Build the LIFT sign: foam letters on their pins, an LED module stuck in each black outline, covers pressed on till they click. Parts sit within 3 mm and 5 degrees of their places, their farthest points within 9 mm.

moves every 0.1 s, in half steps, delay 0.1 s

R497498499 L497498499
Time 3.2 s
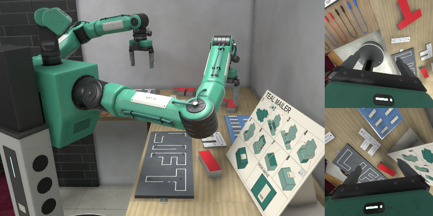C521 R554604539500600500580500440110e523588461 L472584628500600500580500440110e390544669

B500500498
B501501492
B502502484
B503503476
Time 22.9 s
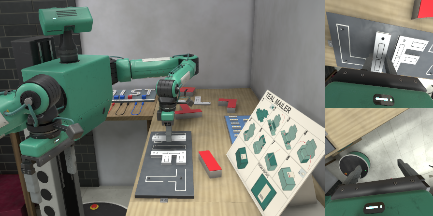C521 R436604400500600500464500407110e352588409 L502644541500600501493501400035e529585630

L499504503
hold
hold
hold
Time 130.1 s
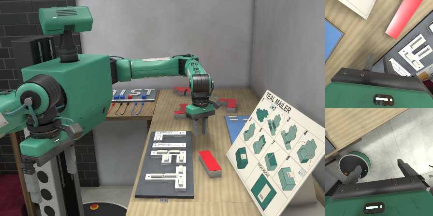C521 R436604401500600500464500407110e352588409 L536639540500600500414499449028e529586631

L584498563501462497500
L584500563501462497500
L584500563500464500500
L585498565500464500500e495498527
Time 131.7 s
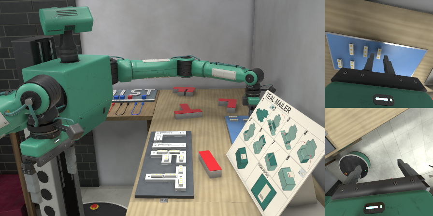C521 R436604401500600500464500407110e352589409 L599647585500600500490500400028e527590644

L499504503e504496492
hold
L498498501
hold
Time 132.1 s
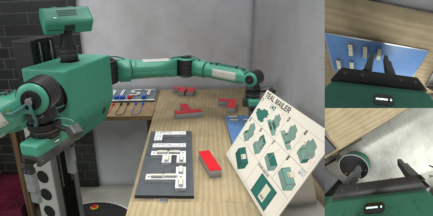C521 R436604401500600500464500407110e352589409 L599649585500600500490500400028e527590644

hold
L498512501500498500500
L498526501
L498528501
L499520503
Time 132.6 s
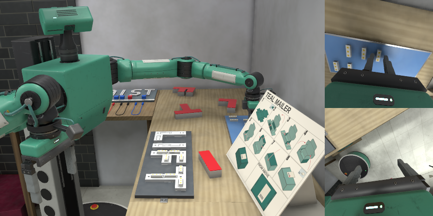C521 R436604401500600500464500407110e352589409 L599652585500600500491500400028e527591644

L499510503
hold
hold
L499498503500500500479
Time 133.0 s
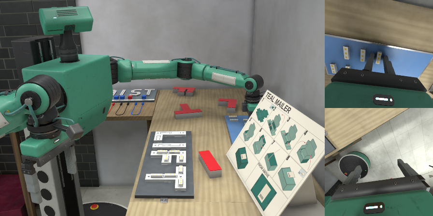C521 R436604401500600500464500407110e352589409 L599654585500600500491500400028e527593644

hold
L499496503
L498496501
hold
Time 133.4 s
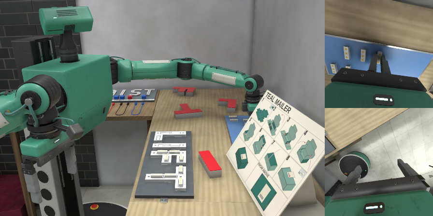C521 R436604401500600500464500407110e352589409 L599654585500600500491500400011e527593644

hold
hold
L499482503
L496464501
L490446497
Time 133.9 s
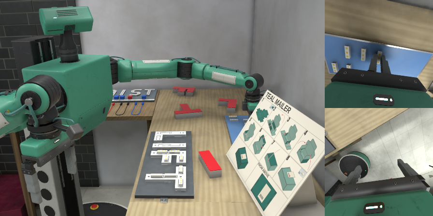C521 R436604401500600500464500407110e352589409 L599652585500600500491500400011e527592644

L478440493
L450448478e496476518
L420464465e493482528
L404480458e490490527
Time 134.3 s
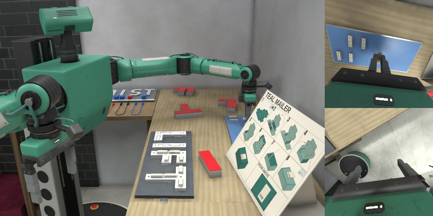C521 R436604401500600500464500407110e352589409 L591641581500600500491500400011e526587647

L401488455
L398496454
L398498452498498501500
L398500454
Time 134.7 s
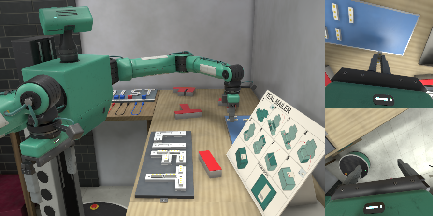C521 R436604401500600500464500407110e352589409 L570639571501600500491500400011e524586652

L398500454e505500490
L398500454e504496482
L398500454
L398500454501498502500
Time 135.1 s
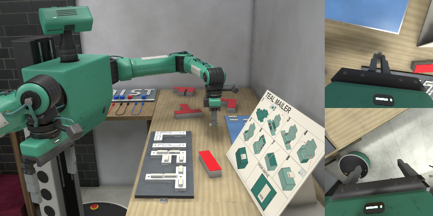C521 R436604401500600500464500407110e352588409 L549639561501600500492500400011e525586651

L398498454
L398500454
L400502453
L405508455e513502448
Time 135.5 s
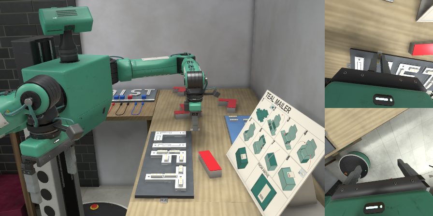C521 R436604401500600500464500407110e352588409 L528639551500600500493500400011e527586645

L414514461e510502450
L429518468
L445522477
L468522488
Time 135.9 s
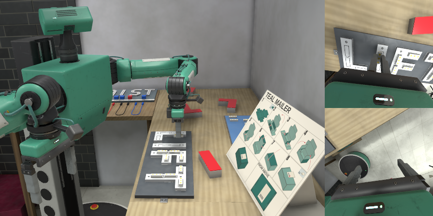C521 R436604401500600500464500407110e352588409 L511642542500600500493500400011e529587634

L486518497
L496510501498498501500
L499504503
L501500502
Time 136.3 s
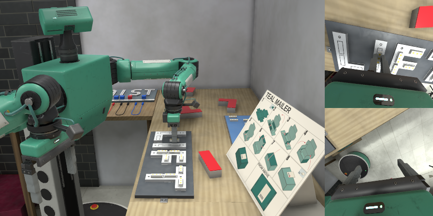C521 R436604401500600500464500407110e352588409 L508646541500600500494500400011e529590631

hold
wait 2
L499506503
L499514503
L499518503
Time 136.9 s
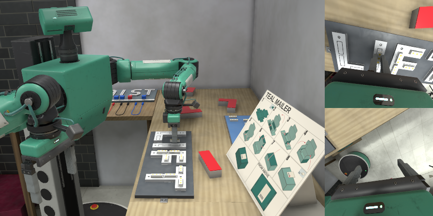C521 R436604401500600500464500407110e352588409 L508647541500600500494500400011e529590631

L501518502
L498514501
L498510501
hold
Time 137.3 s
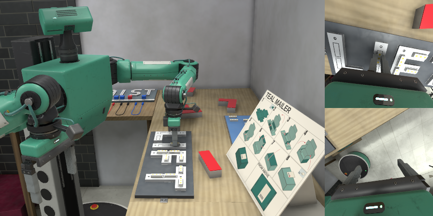C521 R436604401500600500464500407110e352588409 L508650541500600500494500400011e529592631

hold
hold
L499502503499502498512
L499500503
L498498501
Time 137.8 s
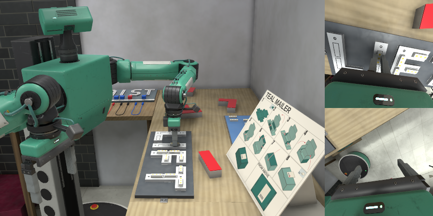C521 R436604401500600500464500407110e352588409 L508650541500600500493500400014e529592631

hold
hold
hold
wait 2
L499482503
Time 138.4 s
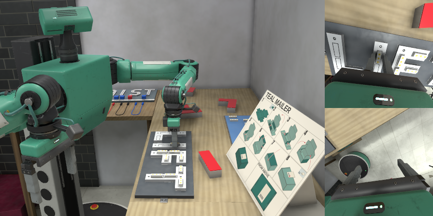C521 R436604401500600500464500407110e352588409 L508650541500600500493500400023e529592631

L502466506
L518456519
L536456536500500500505
L557464554e490478561
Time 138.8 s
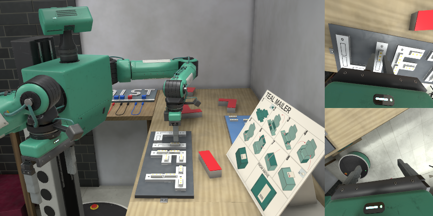C521 R436604401500600501464501407110e352588409 L511643543501600500493500400023e529589633

L571476568e486484573
L578488576e481494577
L580494575e478498569
L580498575e478500563
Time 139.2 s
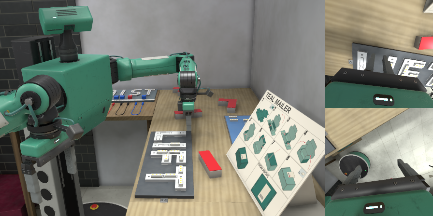C521 R436604401500600500464500407110e352588409 L526639557500600499493499400028e526586648

L580500575500502500500e478502557
L580500575e478504552
L580500575e478502546
L580500575e480500539
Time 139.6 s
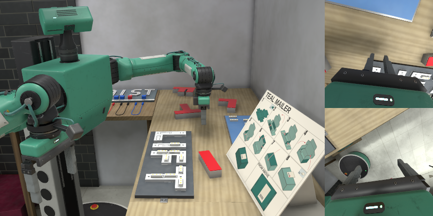C521 R436604401500600500464500407110e352588409 L544639573500600499492499400028e521586662

L580498575502500499500e484498531
L579498574e486500526
L579500574e487500522
L578502574500502500500
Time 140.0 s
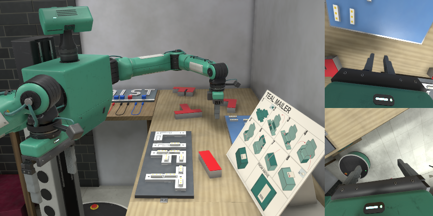C521 R436604401500600500464500407110e352588409 L561639589500600500492500400028e517586670

L579504574
L576510570
L570518564
L552526551
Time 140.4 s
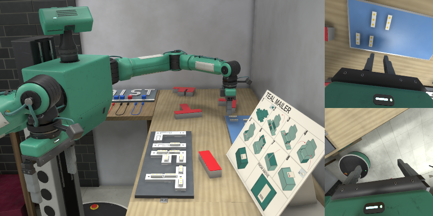C521 R436604401500600500464500407110e352589409 L578641604499600500491500400028e515587672

L536532534
L517528517
L504520505
L498512501e501498497
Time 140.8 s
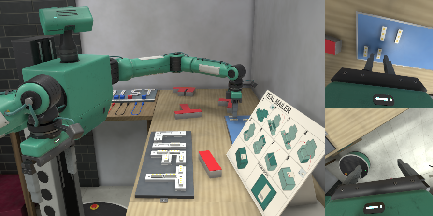C521 R436604401500600500464500407110e352589409 L585647610500600500491500400028e515590672

hold
hold
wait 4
L497498499
hold
